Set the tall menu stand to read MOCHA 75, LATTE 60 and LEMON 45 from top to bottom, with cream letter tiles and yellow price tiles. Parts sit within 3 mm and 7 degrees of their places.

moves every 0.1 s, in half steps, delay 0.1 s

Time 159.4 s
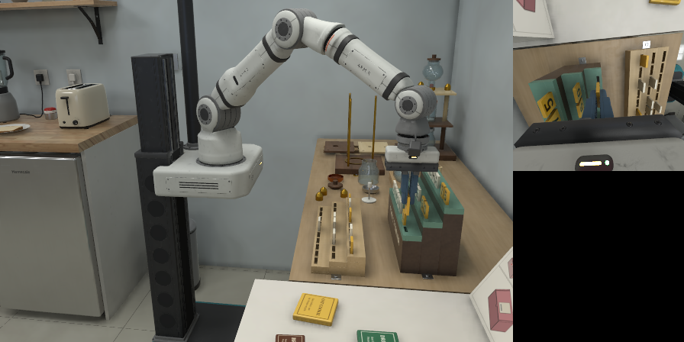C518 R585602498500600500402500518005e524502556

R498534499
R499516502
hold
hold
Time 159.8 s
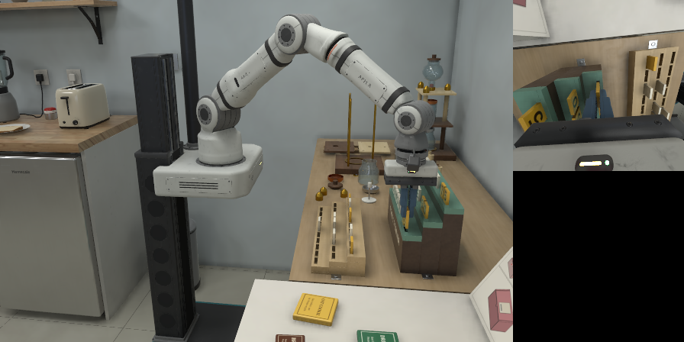C518 R585609498500600500402500518005e526506554

hold
R498506499
R498512499
R500518500
R500520500
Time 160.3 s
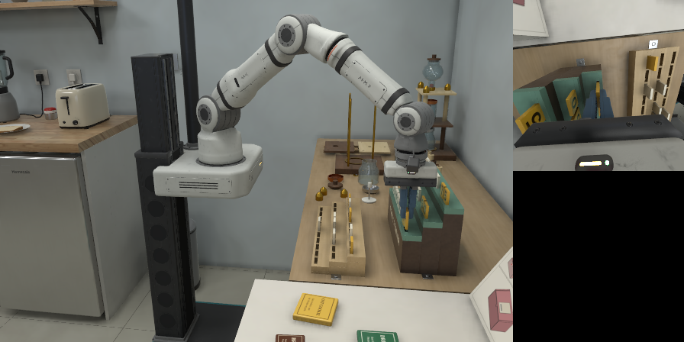C518 R584610498500600500402500518005e526506554

R500520500
R498518499
R500512500
hold
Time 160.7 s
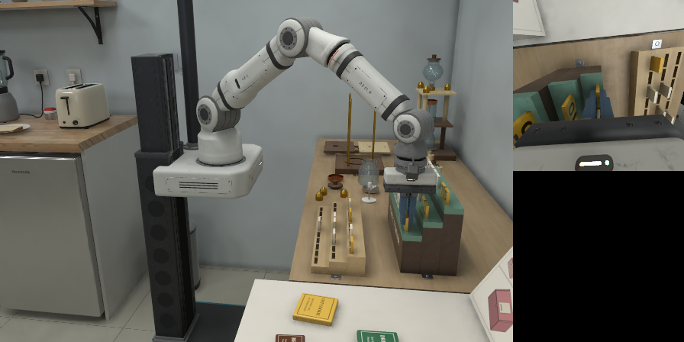C518 R584614497500600500402500518005e527508553

hold
R500502500500500500513
hold
hold
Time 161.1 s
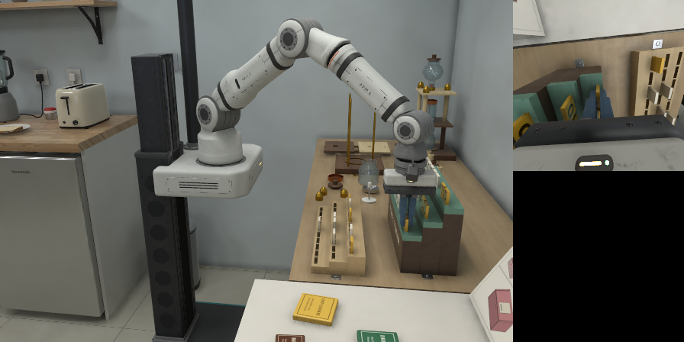C518 R584614497500600500402500518006e527508553

hold
hold
hold
R500486500
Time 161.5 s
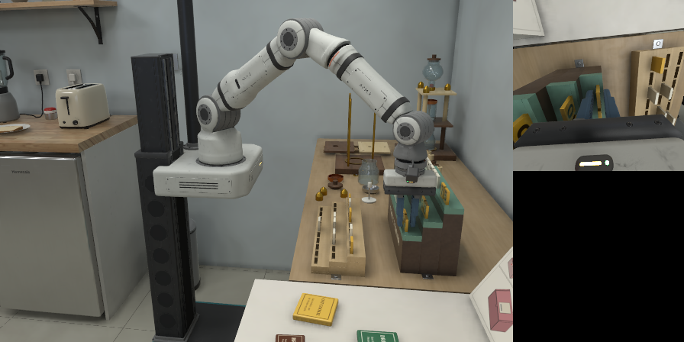C518 R584615497500600500402500518018e527508553

R500470500
R495442503
R488422511500500500510
R475406522
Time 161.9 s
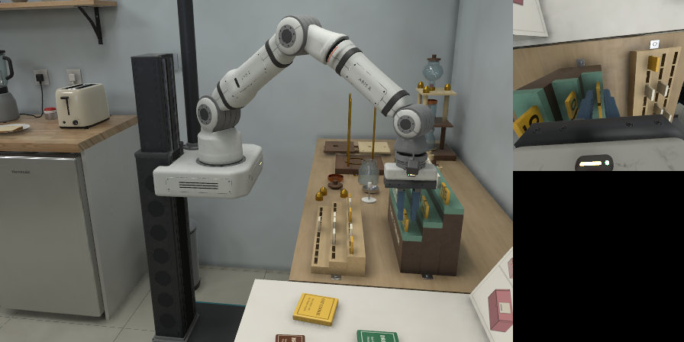C518 R584609498500600500402500518018e526505554

R462402535
R451406544
R445410550
R442416554
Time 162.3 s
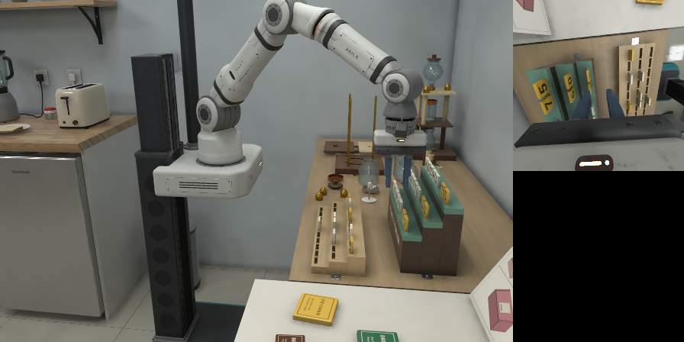C518 R577590504500600499402500518028e517492562

R440418555
R437424556
R440428555
R446440548
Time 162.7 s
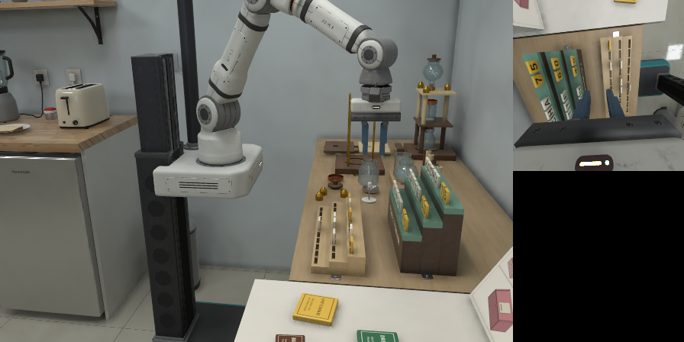C518 R565573515500600499402501518028e504478575

R457452539
R470468529
R482480518
R491492508
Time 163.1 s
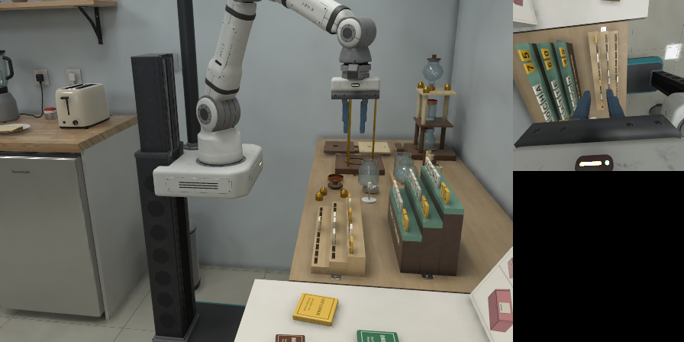C518 R556563524500600499402501518028e494471584

hold
hold
R500500500
hold
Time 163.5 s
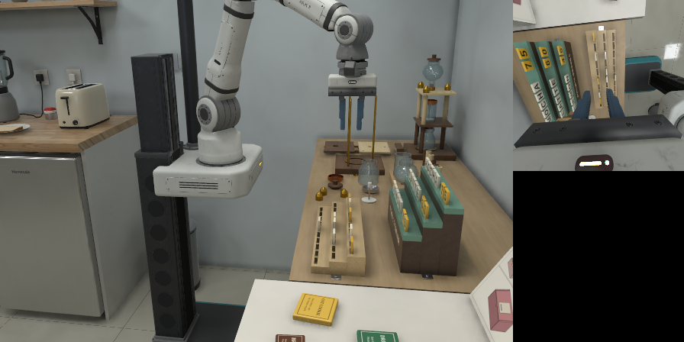C518 R555562525500600500402500518028e493471585

hold
hold
hold
hold
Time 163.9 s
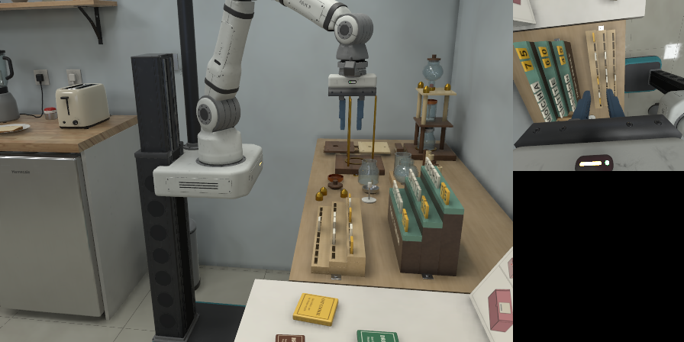C518 R555562525500600500402500518028e493471585

hold
hold
hold
hold
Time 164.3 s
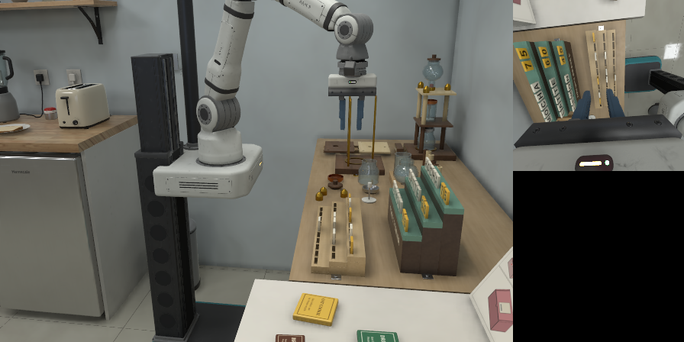C518 R555562525500600500402500518028e493471585

done
